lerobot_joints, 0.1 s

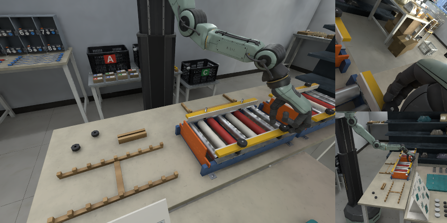R joints -42 35 51 9 -49 -15, 580 517 120, 0 0 -100, 59 81 1, 39, tips 21 30 149, 31 85 150, 10 92 152, -14 48 80. Torso joints 832. Base. Camera 1017 78 487, -81 1 -59, -1 100 2
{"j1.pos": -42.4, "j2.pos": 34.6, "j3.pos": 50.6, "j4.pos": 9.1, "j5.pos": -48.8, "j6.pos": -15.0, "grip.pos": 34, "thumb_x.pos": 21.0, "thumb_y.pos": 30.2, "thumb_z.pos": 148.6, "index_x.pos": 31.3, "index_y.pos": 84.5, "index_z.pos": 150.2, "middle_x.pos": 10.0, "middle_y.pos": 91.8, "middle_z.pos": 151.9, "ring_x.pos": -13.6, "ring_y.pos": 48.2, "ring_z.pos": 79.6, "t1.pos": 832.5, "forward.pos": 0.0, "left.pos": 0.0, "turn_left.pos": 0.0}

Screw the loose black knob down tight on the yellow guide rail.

{"j1.pos": -40.3, "j2.pos": 36.5, "j3.pos": 47.2, "j4.pos": 10.1, "j5.pos": -47.8, "j6.pos": -17.0, "grip.pos": 29, "thumb_x.pos": 20.3, "thumb_y.pos": 29.9, "thumb_z.pos": 148.6, "index_x.pos": 30.4, "index_y.pos": 82.5, "index_z.pos": 149.8, "middle_x.pos": 8.1, "middle_y.pos": 80.2, "middle_z.pos": 149.0, "ring_x.pos": -13.6, "ring_y.pos": 48.4, "ring_z.pos": 78.9, "t1.pos": 832.5, "forward.pos": 0.3, "left.pos": 0.0, "turn_left.pos": -0.2}
